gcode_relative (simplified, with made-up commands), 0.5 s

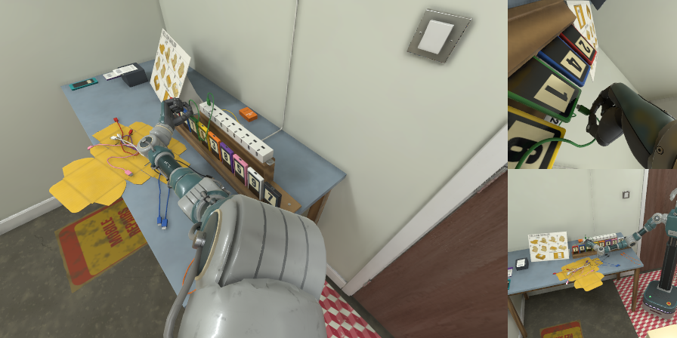R 352 -801 997, -73 -66 18, 68 -73 12, 0, tips 16 38 107, 19 52 108, 7 45 63, -10 43 56, -22 42 50. Base. Head -85 48. Camera 60 -85 1470, 6 -67 -74, -100 -9 0

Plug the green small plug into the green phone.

G91 G1 X0.3 Y1.2 Z-8.0 A0.0 B0.0 C0.0 S0.4
M100 (thumb) 0.0 2.0 -1.0
M100 (index) 0.0 -1.9 -0.9
